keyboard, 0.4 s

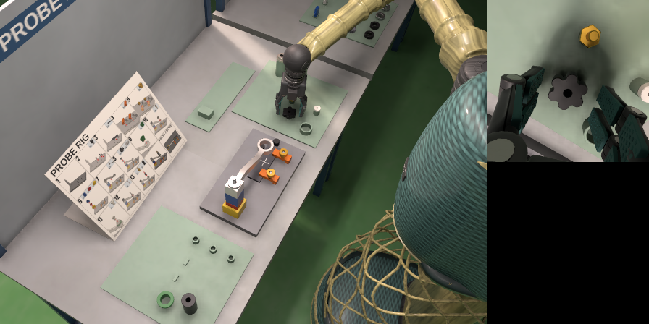R 175 1233 1056, 0 100 0, 99 0 -14, 66. Base. Camera 1281, 1 83 56, 100 -1 0

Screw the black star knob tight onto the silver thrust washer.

> f16
